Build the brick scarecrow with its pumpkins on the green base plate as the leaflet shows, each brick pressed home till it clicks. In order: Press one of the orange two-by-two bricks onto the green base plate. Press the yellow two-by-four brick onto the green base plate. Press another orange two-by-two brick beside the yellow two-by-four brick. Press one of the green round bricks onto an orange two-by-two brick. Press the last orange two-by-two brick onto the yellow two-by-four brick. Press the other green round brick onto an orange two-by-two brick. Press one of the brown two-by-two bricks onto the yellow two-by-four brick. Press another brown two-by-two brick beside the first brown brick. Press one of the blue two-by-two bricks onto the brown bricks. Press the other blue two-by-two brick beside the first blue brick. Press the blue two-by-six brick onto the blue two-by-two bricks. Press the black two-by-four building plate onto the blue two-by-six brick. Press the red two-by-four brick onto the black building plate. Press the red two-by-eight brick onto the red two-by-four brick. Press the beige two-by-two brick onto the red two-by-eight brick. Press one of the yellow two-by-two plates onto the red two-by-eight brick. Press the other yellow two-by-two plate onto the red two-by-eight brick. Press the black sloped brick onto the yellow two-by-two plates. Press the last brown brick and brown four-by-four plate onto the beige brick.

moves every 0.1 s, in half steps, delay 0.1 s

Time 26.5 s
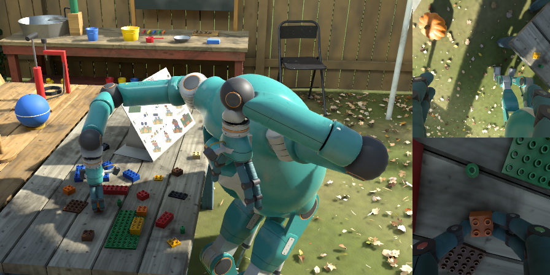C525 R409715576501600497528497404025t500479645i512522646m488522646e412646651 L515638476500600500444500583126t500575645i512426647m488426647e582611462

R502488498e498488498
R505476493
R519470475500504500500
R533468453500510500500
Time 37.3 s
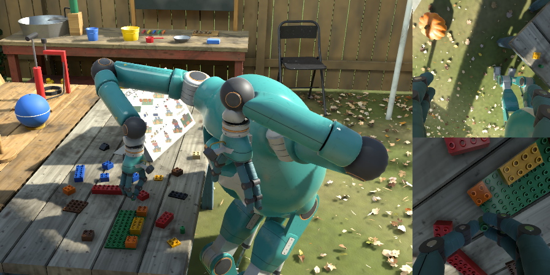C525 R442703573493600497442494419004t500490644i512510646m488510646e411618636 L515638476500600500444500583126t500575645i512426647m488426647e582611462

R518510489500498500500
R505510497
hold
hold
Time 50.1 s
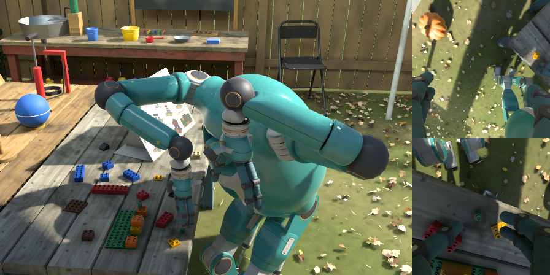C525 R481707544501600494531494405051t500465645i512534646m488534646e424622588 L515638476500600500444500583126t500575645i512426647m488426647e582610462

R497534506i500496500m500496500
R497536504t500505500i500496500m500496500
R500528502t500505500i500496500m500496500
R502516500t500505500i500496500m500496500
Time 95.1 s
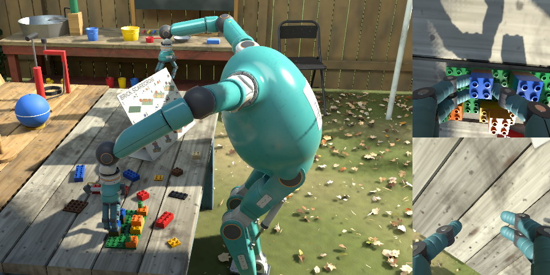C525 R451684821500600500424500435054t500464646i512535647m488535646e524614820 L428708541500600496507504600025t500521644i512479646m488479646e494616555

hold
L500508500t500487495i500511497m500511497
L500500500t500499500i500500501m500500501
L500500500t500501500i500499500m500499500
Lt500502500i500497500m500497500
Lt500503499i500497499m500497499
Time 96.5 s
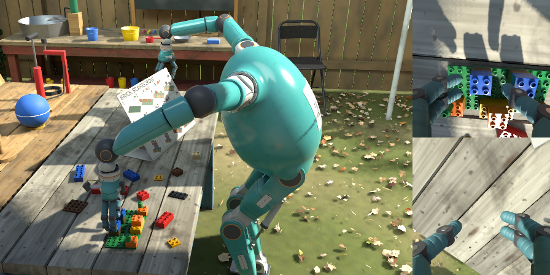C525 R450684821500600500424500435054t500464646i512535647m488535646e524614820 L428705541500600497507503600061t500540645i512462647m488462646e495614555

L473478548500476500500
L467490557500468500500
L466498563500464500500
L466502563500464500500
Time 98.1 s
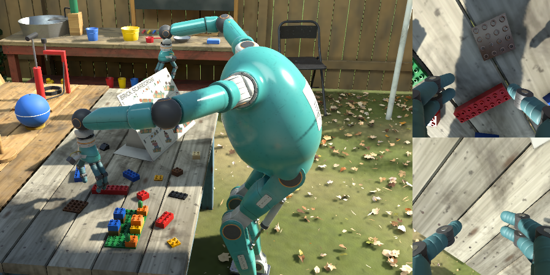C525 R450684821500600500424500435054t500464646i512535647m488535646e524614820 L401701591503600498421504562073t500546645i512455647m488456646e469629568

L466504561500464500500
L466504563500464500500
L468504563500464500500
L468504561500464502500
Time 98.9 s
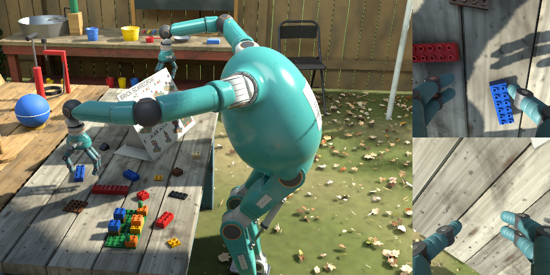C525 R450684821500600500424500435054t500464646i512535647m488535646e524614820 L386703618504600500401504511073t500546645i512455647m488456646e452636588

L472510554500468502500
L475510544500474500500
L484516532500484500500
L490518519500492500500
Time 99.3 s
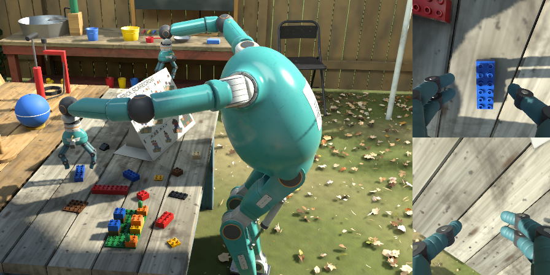C525 R450684821500600500424500435054t500464646i512535647m488535646e524614820 L380705630504600500401504487073t500546645i512455647m488456646e446638600

L495512507
L498504502
hold
hold
hold
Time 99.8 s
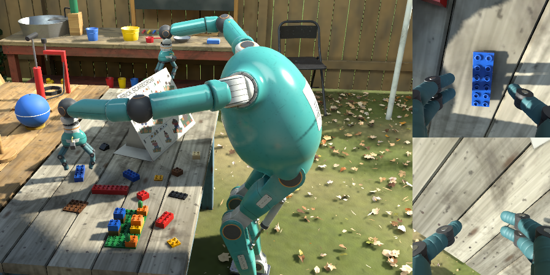C525 R450684821500600500424500435054t500464646i512535647m488535646e524614820 L378707632504600501401504484073t500546645i512455647m488456646e445640604

hold
L500510500t500491500i500508500m500509500
L502518500t500487500i500512500m500512500
L502526502t500488500i500512500m500512500
L502528502t500488500i500512500m500512500
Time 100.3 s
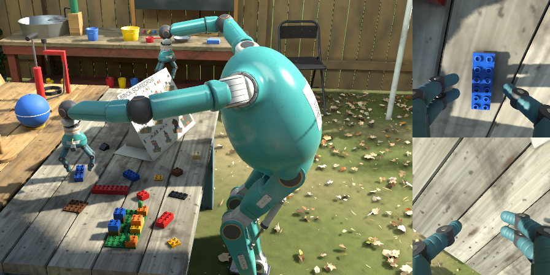C525 R450684821500600500424500435054t500464646i512535647m488535646e524614820 L378710632504600501401504484056t500537645i512463647m488464646e445641604

L500522500t500488500i500512500m500512500
L500512498500500502500t500488500i500512500m500512500
L500504500t500498500i500502500m500502500
Lt500489497i500509498m500508498
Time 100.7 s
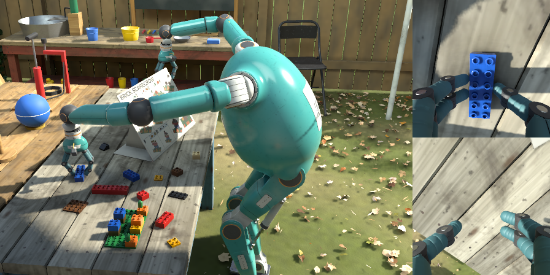C525 R450684821500600500424500435054t500464646i512535647m488535646e524614820 L379714632503600500401503484030t500524645i512477647m488477647e445643605

Lt500480492i500515495m500515495
Lt500474488i500521492m500521492
hold
Lt500475489i500521492m500522492
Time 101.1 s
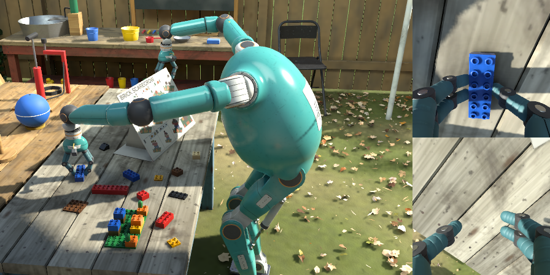C525 R450684821500600500424500435054t500464646i512535647m488535646e524614820 L378714632503600500401503484025t500521644i512478646m488478646e445643604

L500498500
L503488496
L506476491
L515468472500502500500
L528468450500504500500
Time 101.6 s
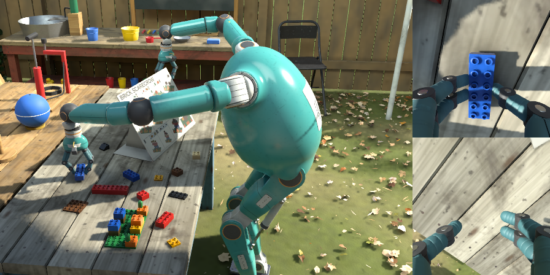C525 R450684821500600500424500435054t500464646i512535647m488535646e524614820 L379711631503600500401503484025t500521644i512478646m488478646e446642602

L541474430500506498500
L550480418500506498500
L551482412500506498500
L551484410500508498500
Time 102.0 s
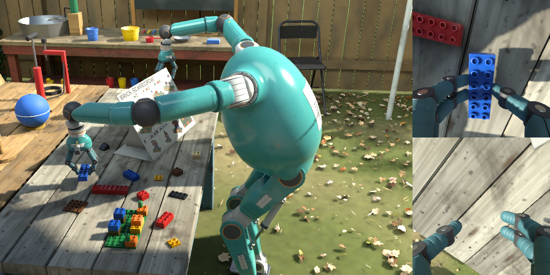C525 R450684821500600500424500435054t500464646i512535647m488535646e524614820 L387706618503600500401503488025t500521644i512478646m488478646e453637586

L553486412500508500500
L553486412500508500500
L553486410500508498500
L551488410500508498500
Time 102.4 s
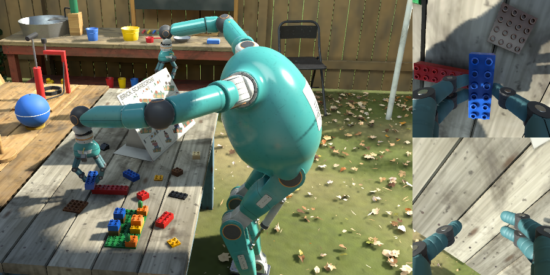C525 R450684821500600500424500435054t500464646i512535647m488535646e524614820 L399702598503600500400503493025t500521644i512478646m488478646e466631571

L551486410500508498500
L553486410500508498500
L553486412500506500500
L551486412500506500500
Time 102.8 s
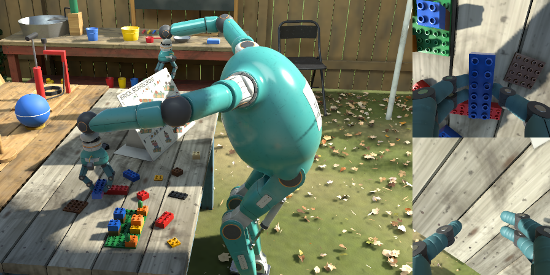C525 R450684821500600500424500435054t500464646i512535647m488535646e524614820 L410700579504600500400504500025t500521644i512478646m488478646e479624561

L551486412500508498500
L551488412500508498500
L547494421500506498500
L539500434500506500500
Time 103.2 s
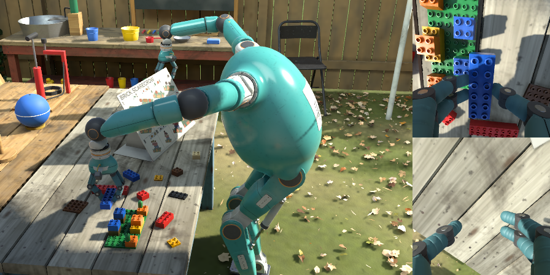C525 R450684821500600500424500435054t500464646i512535647m488535646e524614820 L422697559504600500400504505025t500521644i512478646m488478646e491616556

L526508456
L515514476
L506512489
hold
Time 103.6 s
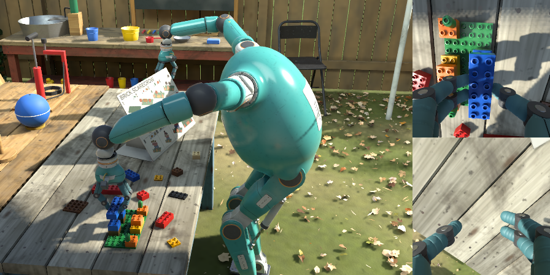C525 R450684821500600500424500435054t500464646i512535647m488535646e524614820 L428698549504600500400504508025t500521644i512478646m488478646e495613555

hold
hold
L499504504
L499510504500502500500
L501514504
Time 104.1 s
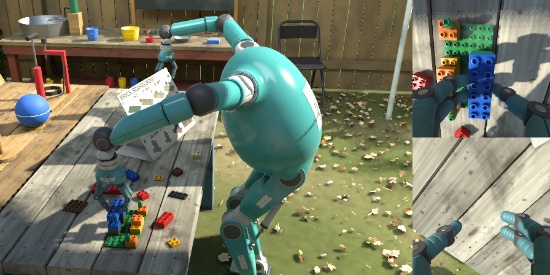C525 R450684821500600500424500435054t500464646i512535647m488535646e524614820 L428699549504600500400504508025t500521644i512478646m488478646e495613555

L502514502
L500512500
L500512500
L500514500
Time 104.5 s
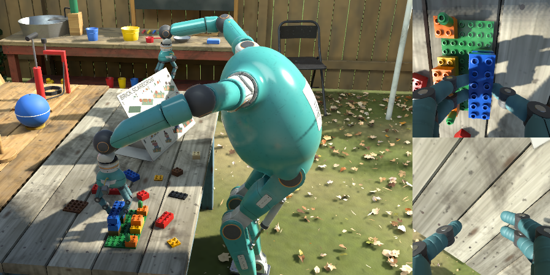C525 R450684821500600500424500435054t500464646i512535647m488535646e524614820 L428702550504600500400504508025t500521644i512478646m488478646e494614555

L500518500
L500526500
L500534500
L500532498
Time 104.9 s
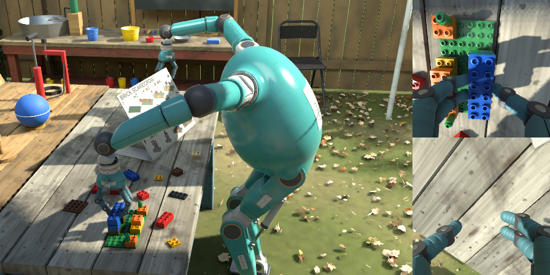C525 R451684821499600500424500435054t500464646i512535647m488535646e524614820 L428704550504600500400504508025t500521644i512478646m488478646e494615555

hold
hold
hold
L502514500t500487495i500511497m500511497
L500502500t500501500i500501500m500501500
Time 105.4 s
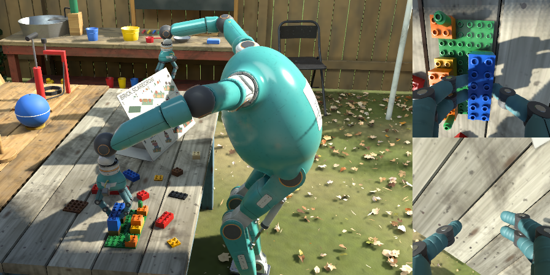C525 R451684822500600500424500435054t500464646i512535647m488535646e524614820 L428704550503600500400503508025t500520644i512478646m488478646e494615555

L500500500t500501500i500499500m500499500
Lt500502500i500498500m500498500
Lt500503500i500497500m500497500
Lt500508500i500492500m500492500
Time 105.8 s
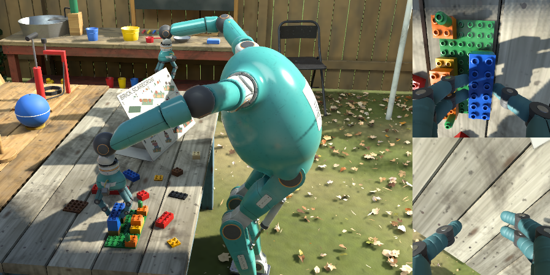C525 R450684821500600500424500435054t500464646i512535647m488535646e524614820 L428704550504600500400504508030t500524644i512476646m488476646e494615555

Lt500512501i500490501m500490501
hold
L500496500
L500492500i500498500m500498500
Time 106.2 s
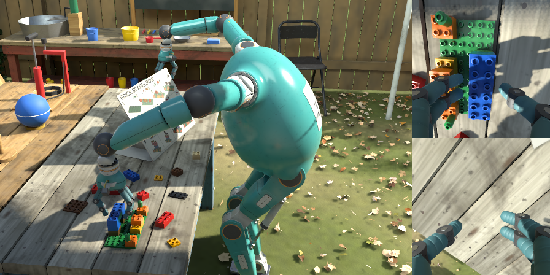C525 R450684821500600500424500435054t500464646i512535647m488535646e524614820 L428704550504600500400504508051t500535645i512467647m488467647e494615555

L500488500
L500488500
L500492500
hold
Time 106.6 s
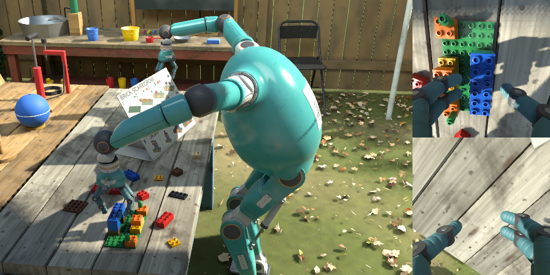C525 R450684821500600500424500435054t500464646i512535647m488535646e524614820 L428702549504600500400504508053t500536645i512465647m488465647e495614555

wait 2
Lt500504502i500496501m500496501
Lt500514504i500486503m500486503
Lt500524503i500474502m500474502
Lt500532499i500472500m500472500
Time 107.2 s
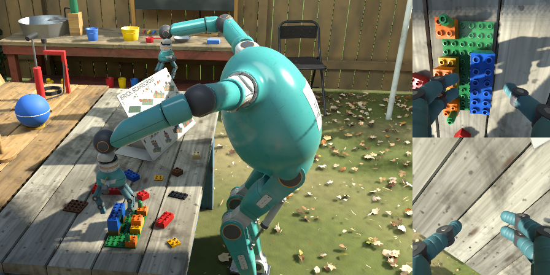C525 R450684821500600500424500435054t500464646i512535647m488535646e524614820 L428701550504600500400504508071t500545648i512457649m488457649e495614555

Lt500523497i500475497m500475497
Lt500514497i500484497m500484497
Lt500508498
hold
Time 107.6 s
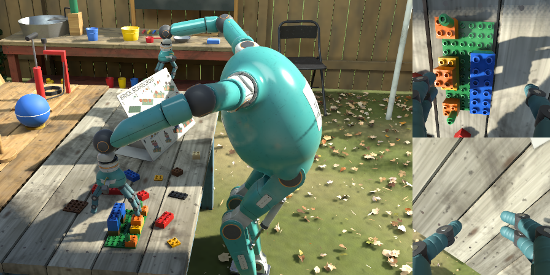C525 R450684821500600500424500435054t500464646i512535647m488535646e524614820 L428701549504600500400504508126t500572646i512428647m488428647e495614555

Lt500499500i500501500m500501500
L500490500t500489500i500510500m500510500
L500476502t500488500i500512500m500512500
L506462513t500490499i500510499m500510499
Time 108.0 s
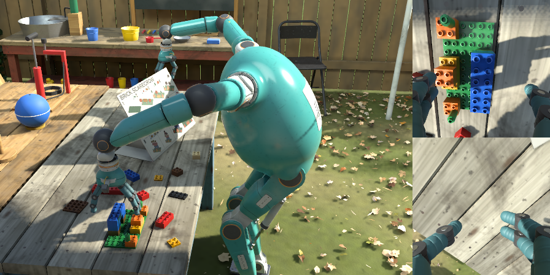C525 R450684821500600500424500435054t500464646i512535647m488535646e524614820 L428700549504600500400504508118t500568646i512433647m488433647e495614555

L513454529500498500500t500492499i500510499m500510499
L520466544500486502500t500494500i500511500m500511500
L527488554500472502500t500494500i500512500m500512500
L528506558500464500500t500494500i500512499m500512499
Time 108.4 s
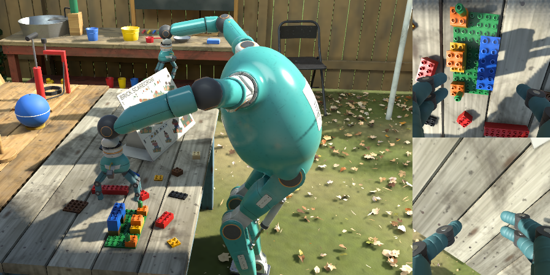C525 R450684821500600500424500435054t500464646i512535647m488535646e524614820 L432692558503600500400503498092t500557646i512448647m488448647e501608555

L526514558502462500500t500493500i500512495m500512495
L526520556502464500500t500492500i500512489m500512489e511498498
L526522556500464500500t500492500i500513486m500513486e509502496
L526522558500462502500t500491496i500510489m500510489
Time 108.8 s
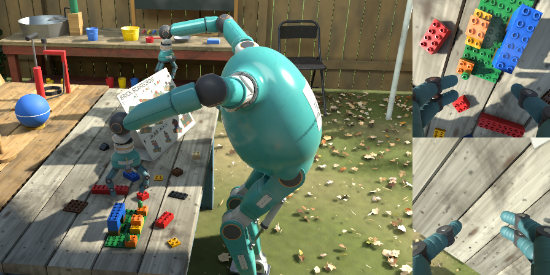C525 R450684821500600500424500435054t500464646i512535647m488535646e524614820 L437696569503600501403503474069t500550646i512463639m488463639e503606555

L526524556500462502500t500491492i500503494m500503494
L527524554500462500500t500491489i500502498m500502498
L526522556500462500500t500488487
L528522556500462500500t500491497i500504499m500504499
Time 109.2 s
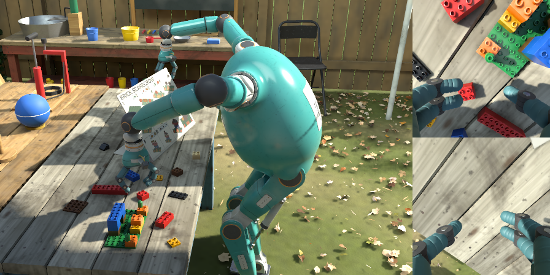C525 R450684821500600500424500435054t500464646i512535647m488535646e524614820 L443701581502600500415502448050t500537636i512470631m488470631e503606555

L526522556500462502500t500505505i500501500m500501500
L526524556500462502500t500503502
L526524556500462500500t500498494
L526522556500462500500
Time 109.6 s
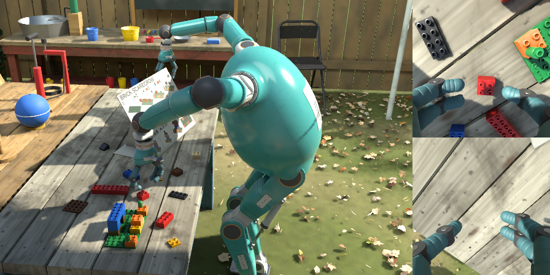C525 R450684821500600500424500435054t500464646i512535647m488535646e524614820 L449706595501600500435500424045t500534634i512472630m488472630e499609555

L526522556500464500500t500497497i500502499m500502499
L525520551500466500500t500493498i500507498m500507498
L522518545500468502500t500499499i500499500m500499500
L516514535500476502500
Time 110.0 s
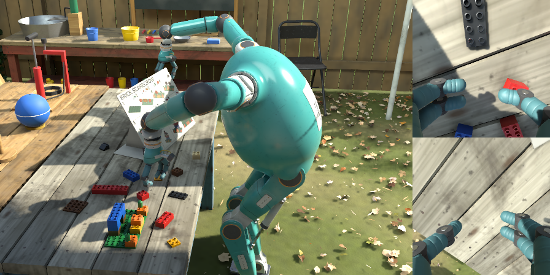C525 R450684821500600500424500435054t500464646i512535647m488535646e524614820 L455711606500600500457500410036t500528629i512475629m488475629e494614555

L512510525500484500500t500502500
L506506513500490500500
L501502504
hold
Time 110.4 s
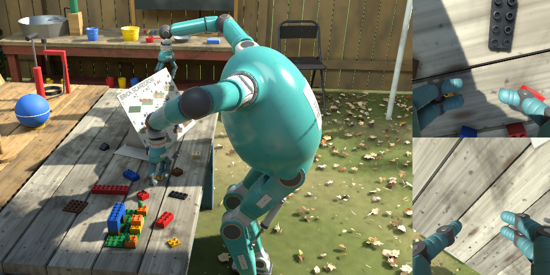C525 R450684821500600500424500435054t500464646i512535647m488535646e524614820 L456712609499600499464499407041t500530629i512471630m488471630e492616556

hold
B498501500
B489505500
B475512499
B462517498
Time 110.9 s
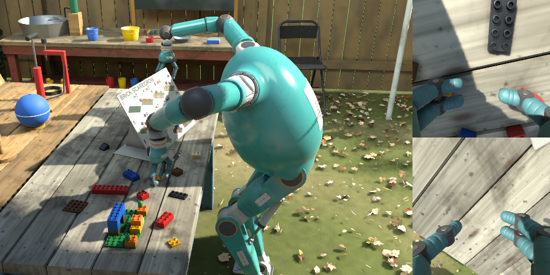C525 R452685820500600500424500435054t500464646i512535647m488535646e525614819 L458712608500600499464499407042t500530629i512471630m488471630e493616554

L507498495502500500500 B457520498
B461518499
B472513499
B487506499
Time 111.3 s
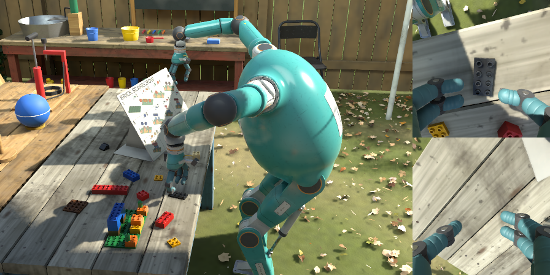C525 R469683808499600500424500435054t500464646i512535647m488535646e541614808 L474712596499600500464500407042t500530629i512471630m488471630e508616544

hold
hold
hold
hold
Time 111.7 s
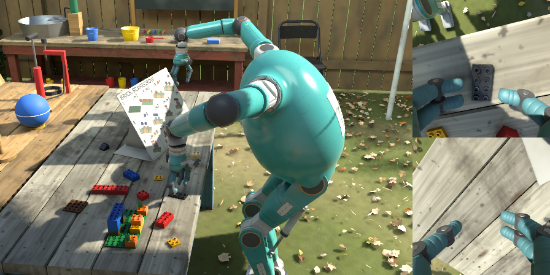C525 R470684808500600500423500436054t500464646i512535647m488535646e544614806 L475712596500600500463500407042t500530629i512471630m488471630e511616542

hold
hold
hold
L500512502
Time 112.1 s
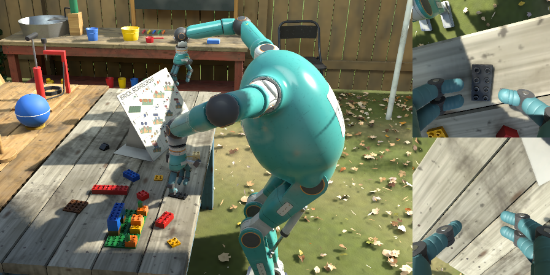C525 R470684808500600500423500436054t500464646i512535647m488535646e544614806 L475712596500600500464500407042t500530629i512471630m488471630e510616542

L498524502
L498532502
L498532502
L500526502
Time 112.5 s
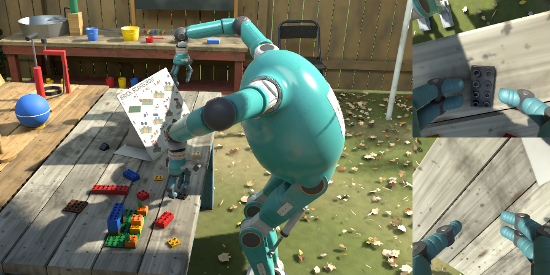C525 R470684808500600500424500436054t500464646i512535647m488535646e544614806 L474717596500600500463500407042t500530629i512471630m488471630e508619542

L500518498
L502510500
L500506500
Li500500501m500500501
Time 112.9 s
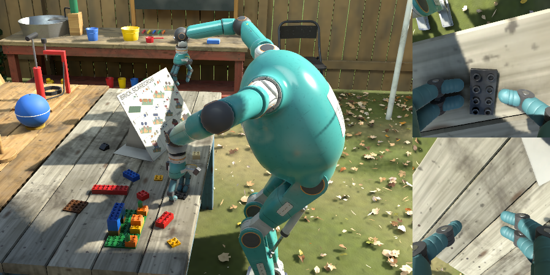C525 R470684808500600500423500436054t500464646i512535647m488535646e544614806 L474720597500600500463500407042t500530629i512471630m488471630e507621542

hold
Lt500500501
Lm500499502
Lt500495501i500503502m500503502
Li500504501m500504501
Lt500495500i500505500m500505500
Li500505500m500505500
Lt500498500i500505500m500505500
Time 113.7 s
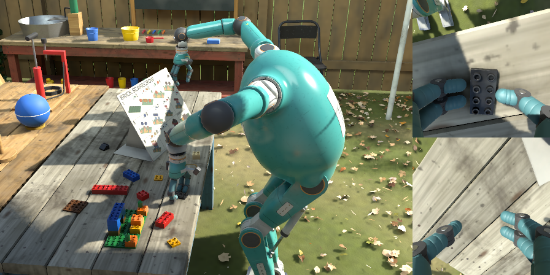C525 R470684808500600500423500436054t500464646i512535647m488535646e544614806 L474720597500600500463500407034t500526629i512474630m488474630e507621542

Li500504501m500504501
Lt500498501i500504501m500504501
Lt500502501i500499501m500499501
L500506498t500499500i500501500m500501500
Lt500496498i500503499m500503499
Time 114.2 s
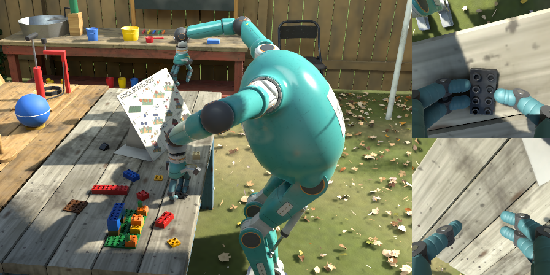C525 R470684808500600500423500436054t500464646i512535647m488535646e544614806 L474720597500600500463500407029t500525629i512479630m488479630e507622542

Lt500494497i500504498m500504498
Lt500495498
Lt500494499i500505499m500505499
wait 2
L500490498
L498474498
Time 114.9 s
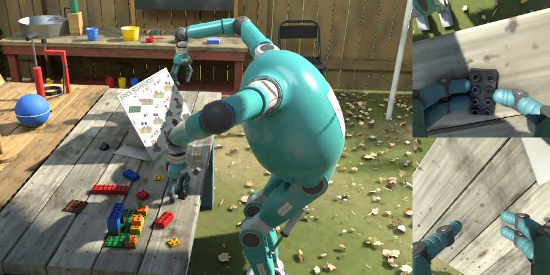C525 R470684808500600500423500436054t500464646i512535647m488535646e544614806 L474720597500600500463500407026t500523628i512480629m488480629e507622542

L490454490500502500500t500494498i500506499m500506499
L479442480500506498500
L469448470500518500500t500493497i500506498m500506498
L464462463500532500500
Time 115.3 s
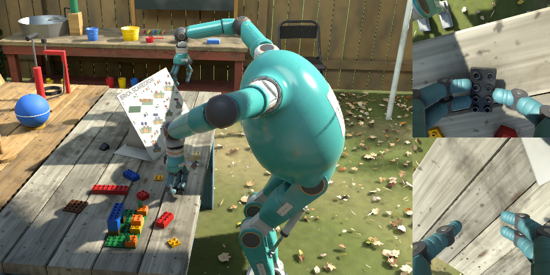C525 R470684808500600500424500436054t500464646i512535647m488535646e544614806 L472711594500600500462500408025t500523630i512481630m488481630e511616542

L461472458500538500500
L457478455500538500500
L455482455498538500500
L455486455498538500500
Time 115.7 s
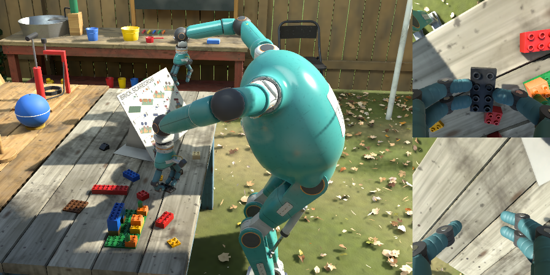C525 R470684808500600500423500436054t500464646i512535647m488535646e544614806 L464704585500600500440500420025t500523630i512481631m488481631e514612542

L455488455500538500500
L455490455500538502500
L455490455500538502500
L455490455500538500500
